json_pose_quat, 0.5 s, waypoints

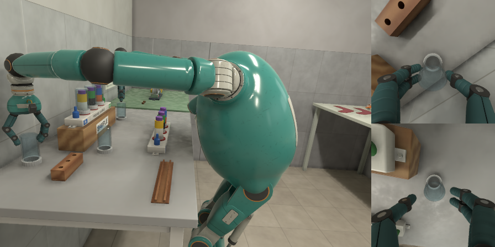R 644 -230 130, 0 0 -100, 49 -87 0, 66, tips 0 -42 146, 12 41 147, -12 41 147. L 631 382 87, 0 0 -100, 48 88 0, 46, tips 0 32 146, 12 -31 147, -12 -31 147. Base. Camera -35 958 386, 23 -93 -28, -96 -26 7
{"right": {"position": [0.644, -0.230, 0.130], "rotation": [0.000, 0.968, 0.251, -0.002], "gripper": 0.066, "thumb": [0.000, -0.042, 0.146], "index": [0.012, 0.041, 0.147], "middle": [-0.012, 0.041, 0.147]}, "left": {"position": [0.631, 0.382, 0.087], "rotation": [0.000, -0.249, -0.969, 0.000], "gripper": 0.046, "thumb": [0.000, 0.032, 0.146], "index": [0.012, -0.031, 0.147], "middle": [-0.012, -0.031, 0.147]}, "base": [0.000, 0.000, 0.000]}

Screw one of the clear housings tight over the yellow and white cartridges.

{"right": {"gripper": 0.067, "index": [0.012, 0.042, 0.147]}, "left": {"position": [0.627, 0.378, 0.108], "rotation": [0.000, -0.253, -0.967, 0.000], "gripper": 0.028, "thumb": [0.000, 0.013, 0.140], "index": [0.012, -0.016, 0.144], "middle": [-0.012, -0.017, 0.143]}}
